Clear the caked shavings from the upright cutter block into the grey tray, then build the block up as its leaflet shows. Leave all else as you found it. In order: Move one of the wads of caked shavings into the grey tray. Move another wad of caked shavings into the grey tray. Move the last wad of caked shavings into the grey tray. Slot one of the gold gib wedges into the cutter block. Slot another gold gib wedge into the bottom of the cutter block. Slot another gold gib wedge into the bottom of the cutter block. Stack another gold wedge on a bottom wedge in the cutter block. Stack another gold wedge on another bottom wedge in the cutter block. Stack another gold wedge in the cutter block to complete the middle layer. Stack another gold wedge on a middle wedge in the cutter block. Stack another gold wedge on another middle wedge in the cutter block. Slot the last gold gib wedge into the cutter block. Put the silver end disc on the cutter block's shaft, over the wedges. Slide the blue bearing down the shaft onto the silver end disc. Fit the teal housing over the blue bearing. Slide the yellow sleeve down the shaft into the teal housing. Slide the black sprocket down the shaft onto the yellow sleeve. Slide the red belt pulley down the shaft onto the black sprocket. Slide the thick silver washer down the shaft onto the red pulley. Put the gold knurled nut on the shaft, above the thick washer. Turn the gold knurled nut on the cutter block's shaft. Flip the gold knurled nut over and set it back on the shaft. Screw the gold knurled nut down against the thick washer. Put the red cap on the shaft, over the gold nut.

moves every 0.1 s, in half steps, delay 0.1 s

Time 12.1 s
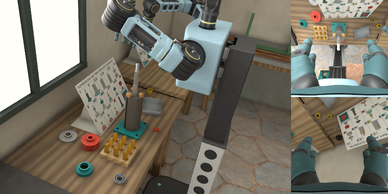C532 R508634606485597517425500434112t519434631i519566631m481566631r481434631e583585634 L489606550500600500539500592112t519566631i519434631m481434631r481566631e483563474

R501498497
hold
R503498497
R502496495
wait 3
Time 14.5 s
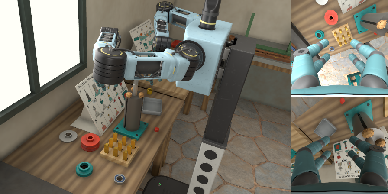C532 R528663548494597523425510435038t519474631i519528631m481527631r481472631e535592610 L473649500500600501577499564047t519532630i519469631m481469631r481531631e482587424

R440530430491502515500m500502500 L472584399498526501500
R446520454491504510500 L476576406500524500500
R462510477 L481564423498520501500
L487548443498516501500
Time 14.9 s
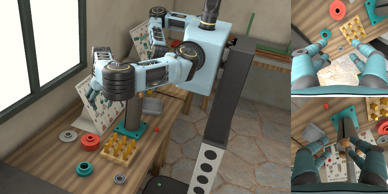C532 R519668535487597519425502434043t519470631i519530631m481530631r481470631e528597599 L468663484501600501585499552050t519533631i519467631m481467631r481533631e490593412

L494528466
L497512484
R501500502 L500504496501502502500
L502500499
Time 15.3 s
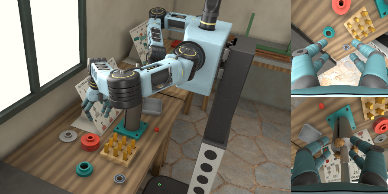C532 R516669534486597517424500435043t519470631i519530631m481530631r481470631e527597599 L466669476501600500589499546050t519533631i519467631m481467631r481533631e494595408

hold
hold
hold
hold
R503500503
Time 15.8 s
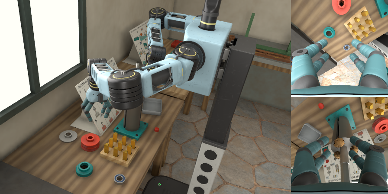C532 R516669534485597517424500435043t519470631i519530631m481530631r481470631e527597599 L465669476500600501589500546050t519533631i519467631m481467631r481533631e495595408

R504500505 L505496502
hold
hold
L503498503
hold
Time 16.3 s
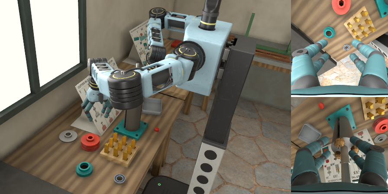C532 R517669534485597517424500435043t519470631i519530631m481530631r481470631e528597599 L466669476500600501589500546050t519533631i519467631m481467631r481533631e495595408

hold
hold
R503522501501498502500
R501544502e497514493
R501556502
